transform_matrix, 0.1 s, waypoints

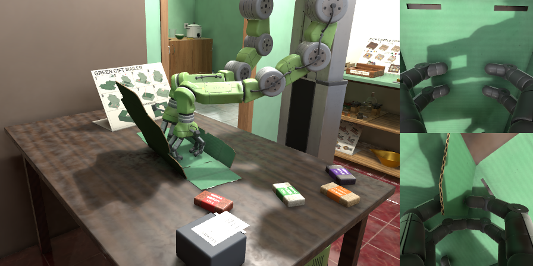R 551 -119 28, 32 1 -95, -48 -86 -17, 0, tips 20 -10 132, 18 7 130, -18 5 129, -18 -5 129. L 507 2 1, 0 0 -100, 100 5 0, 48, tips 18 31 131, 18 -32 130, -18 -32 130, -18 32 130. Base. Camera 1003 1071 544, -43 -83 -35, -89 45 2
right matrix: 0.816 -0.478 0.325 0.551 -0.508 -0.861 0.009 -0.119 0.275 -0.172 -0.946 0.028; gripper: 0.000; thumb: 0.020 -0.010 0.132; index: 0.018 0.007 0.130; middle: -0.018 0.005 0.129; ring: -0.018 -0.005 0.129
left matrix: -0.049 0.999 0.002 0.507 0.999 0.049 -0.002 0.002 -0.002 0.002 -1.000 0.001; gripper: 0.048; thumb: 0.018 0.031 0.131; index: 0.018 -0.032 0.130; middle: -0.018 -0.032 0.130; ring: -0.018 0.032 0.130
base: 0.000 0.000 0.000

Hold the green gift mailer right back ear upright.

right matrix: 0.821 -0.481 0.308 0.544 -0.511 -0.860 0.020 -0.118 0.255 -0.173 -0.951 0.016; thumb: 0.019 0.009 0.116; index: 0.018 -0.020 0.109; middle: -0.018 -0.019 0.110; ring: -0.018 0.019 0.110
left matrix: -0.053 0.999 0.000 0.505 0.999 0.053 0.003 0.003 0.003 0.000 -1.000 -0.015; gripper: 0.047; thumb: 0.018 0.032 0.133; index: 0.018 -0.031 0.133; middle: -0.018 -0.033 0.133; ring: -0.018 0.037 0.133
